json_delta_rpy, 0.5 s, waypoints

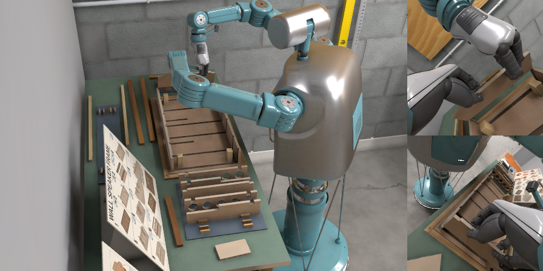R 529 -79 140, 16 -19 -97, -54 80 -25, 3, tips 16 38 124, 22 55 126, 5 56 125. L 608 -25 141, 14 -26 -96, -51 81 -29, 3, tips 16 -38 124, 23 -56 125, 3 -56 125. Base. Camera -214 1570 1197, 32 -72 -61, -91 -41 1

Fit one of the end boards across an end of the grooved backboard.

{"right": {"position": {"x": -1.5, "y": -0.5, "z": -4.3}, "rotation": {"roll": 0.0, "pitch": -0.1, "yaw": 0.1}, "grip": 0.00, "thumb": {"thumb_x": 4.0, "thumb_y": 34.0, "thumb_z": -17.0}, "index": {"index_x": -2.9, "index_y": -24.7, "index_z": -12.2}, "middle": {"middle_x": 0.2, "middle_y": -10.3, "middle_z": -5.7}}, "left": {"position": {"x": -1.9, "y": -0.9, "z": -4.9}, "rotation": {"roll": -0.1, "pitch": 0.1, "yaw": -0.2}, "grip": 0.00, "thumb": {"thumb_x": 1.9, "thumb_y": -32.3, "thumb_z": -16.2}, "index": {"index_x": -3.4, "index_y": 22.8, "index_z": -11.9}, "middle": {"middle_x": 1.5, "middle_y": 9.6, "middle_z": -4.6}}, "base": {"forward": -0.3, "left": -0.1, "turn_left": 0.0}}
